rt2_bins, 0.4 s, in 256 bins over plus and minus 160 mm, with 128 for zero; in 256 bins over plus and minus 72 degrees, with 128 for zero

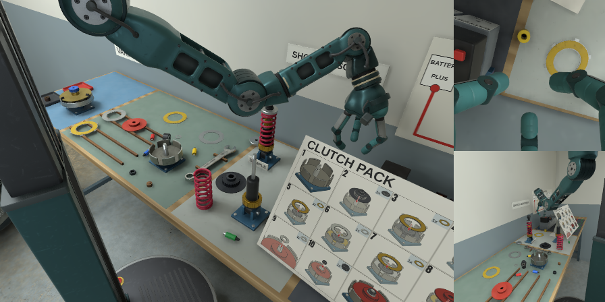R 589 -228 1001, 0 -1 -100, -17 98 -1, 46, tips 0 -31 152, 27 16 152, -27 15 152. Base. Camera 4 -621 1442, 38 71 -60, 88 -48 0

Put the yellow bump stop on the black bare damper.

0 128 128 101 128 128 128 175 128 128 128 128 128 128 128 128 128 128 128 128
